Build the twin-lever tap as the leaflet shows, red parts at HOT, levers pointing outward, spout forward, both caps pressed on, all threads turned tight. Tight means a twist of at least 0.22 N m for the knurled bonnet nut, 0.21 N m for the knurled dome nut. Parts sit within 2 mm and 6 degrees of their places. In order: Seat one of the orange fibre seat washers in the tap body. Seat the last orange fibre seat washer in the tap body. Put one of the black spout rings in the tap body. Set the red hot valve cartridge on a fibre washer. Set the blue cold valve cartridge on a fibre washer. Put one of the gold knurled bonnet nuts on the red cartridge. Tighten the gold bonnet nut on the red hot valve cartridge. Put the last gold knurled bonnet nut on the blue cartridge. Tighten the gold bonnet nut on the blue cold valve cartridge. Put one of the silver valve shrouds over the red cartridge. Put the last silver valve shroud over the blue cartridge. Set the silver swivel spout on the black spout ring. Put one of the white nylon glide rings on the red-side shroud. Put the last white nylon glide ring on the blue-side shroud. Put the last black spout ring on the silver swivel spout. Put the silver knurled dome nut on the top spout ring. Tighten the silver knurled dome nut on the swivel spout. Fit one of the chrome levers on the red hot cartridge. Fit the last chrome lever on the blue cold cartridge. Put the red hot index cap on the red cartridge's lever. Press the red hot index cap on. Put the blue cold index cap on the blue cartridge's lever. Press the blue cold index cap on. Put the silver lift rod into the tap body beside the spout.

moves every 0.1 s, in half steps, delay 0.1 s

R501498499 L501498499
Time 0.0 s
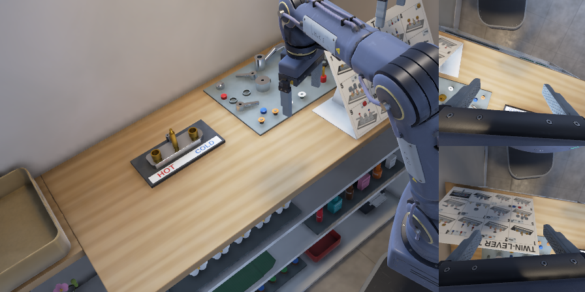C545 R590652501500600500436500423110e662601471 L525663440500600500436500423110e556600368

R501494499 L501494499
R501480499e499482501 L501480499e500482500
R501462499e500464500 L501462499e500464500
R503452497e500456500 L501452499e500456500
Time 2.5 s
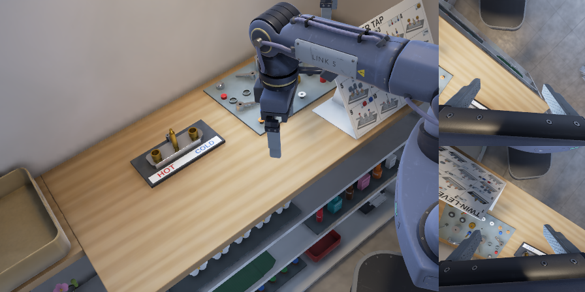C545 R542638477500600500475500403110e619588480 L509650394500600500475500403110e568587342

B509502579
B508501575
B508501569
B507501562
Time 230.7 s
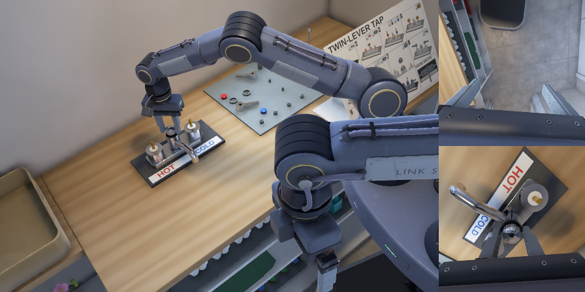C545 R432718484500600500400500499039e496625455 L512650332500600500536500407110e590587324

R503496500500388500500
R503498497500390500500
R504498498500390500500
R503498500500390500500
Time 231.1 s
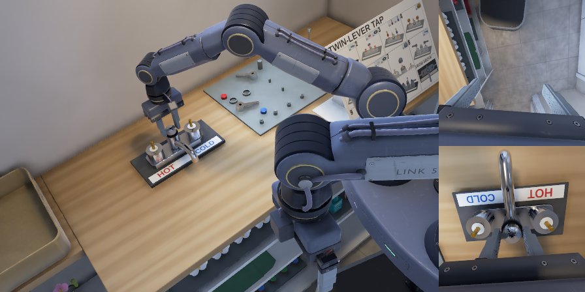C545 R432718484500600500442500419039e498625460 L512650332500600500536500407110e590587324

R503496500500388500500
R501498499500390500500
R501498499500392500500
R501498499500388500500
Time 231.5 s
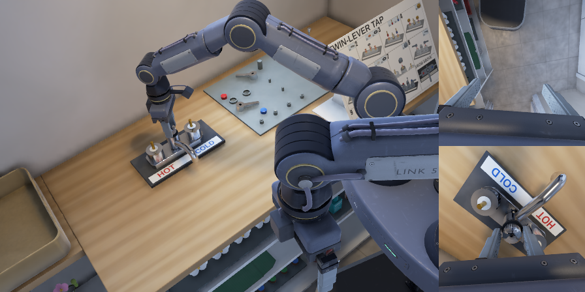C545 R432718484500600500510500400039e499625465 L512650332500600500536500407110e590587324

R503498500500390500500
R503498500500388500500
R504496498499388501500
R504496498499388501500
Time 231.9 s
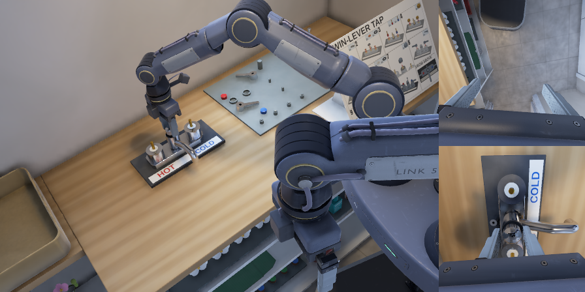C545 R432718484500600499585500448039e501625470 L512650332500600500536500407110e590587324

R503498500501392501500e502504513
R501498499501390501500
R503498497500390500500
R503498500500390500500
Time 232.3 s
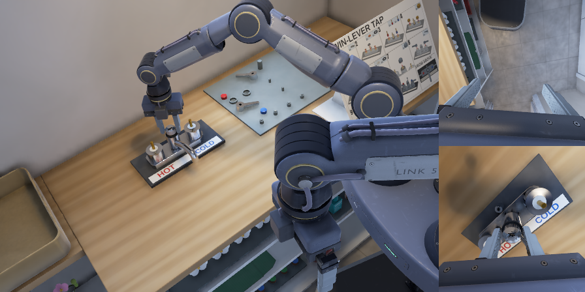C545 R432718484500600500598500517039e502626473 L512650332500600500536500407110e590587324

R503498500500392500500
R501498499500396500500
R501498499500436500500
R501498499501476501500
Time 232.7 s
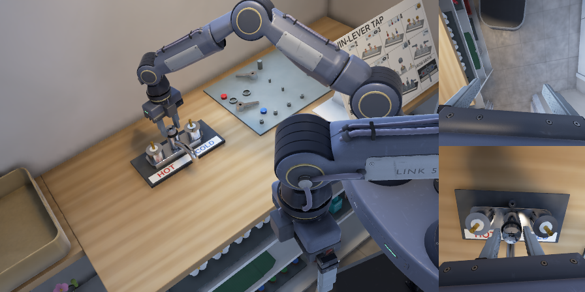C545 R432718484500600500565500576039e503627477 L512649332500600500536500407110e590587324

hold
R504496498500500500483
hold
hold
hold
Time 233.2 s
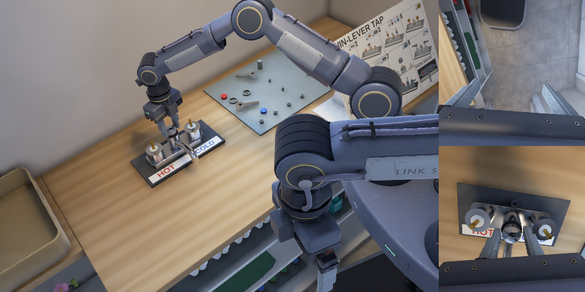C545 R432718484500600500564500577033e503627477 L512650332500600500536500407110e590587324

hold
R503498500
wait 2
R503498500500546500500
R503498500500592500500
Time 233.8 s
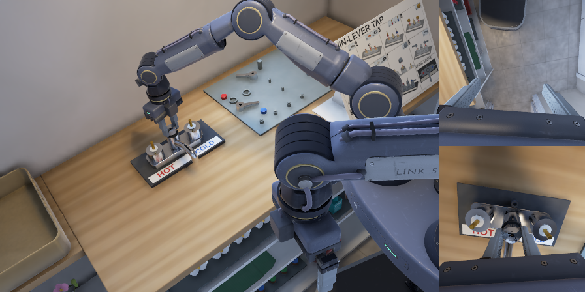C545 R432718484500600500567500574031e503627476 L512649332500600500536500407110e590587324

R503498500500608500500
R503498500500612500500
R503498500500610500500
R503498500500612500500
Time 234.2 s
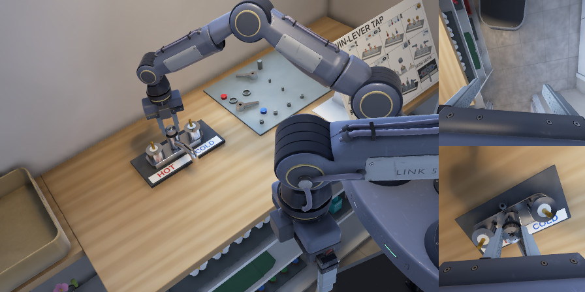C545 R432718484500600500600500503031e502626472 L512650332500600500536500407110e590587324

R503498500500612500500
R503498500500610500500
R503498500501610499500
R503498500501612499500
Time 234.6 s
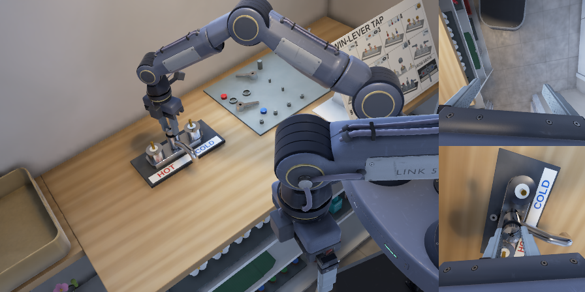C545 R432718484500600500562500422031e500625468 L512650332500600500536500407110e590587324

R503498500500610500500
R503498500500612500500
R503498500500612500500
R503498500500612500500
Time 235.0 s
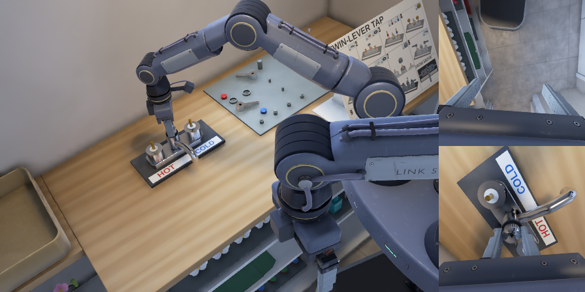C545 R432718484500600500485500401031e499624463 L512650332500600500536500407110e590587324

R503498500500610500500
R503498500500612500500
R503498500500610500500
R503498500500610500500
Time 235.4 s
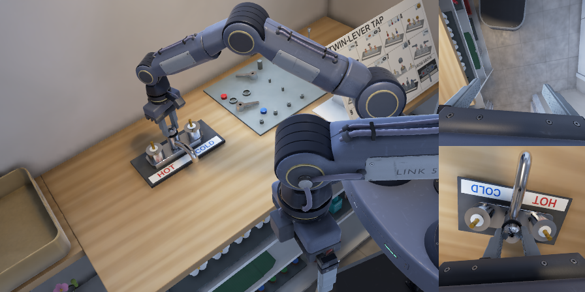C545 R432718484500600500423500436031e498625459 L512650332500600500536500407110e590587324

R503498500500610500500e489508471
R503498500500610500500
R503498500500608500500
R503498500500612500500
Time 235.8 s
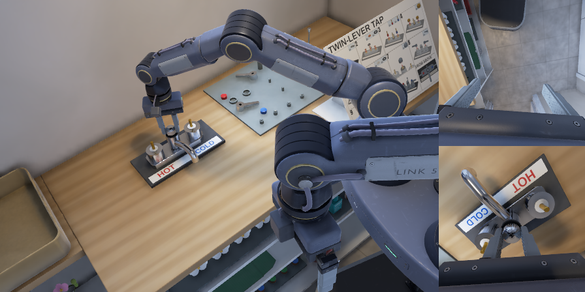C545 R432718484500600500401500511031e496626453 L512650332500600500536500407110e590587324

R503498500500612500500
R503498500500610500500
R503498500500610500500
R503498500500612500500
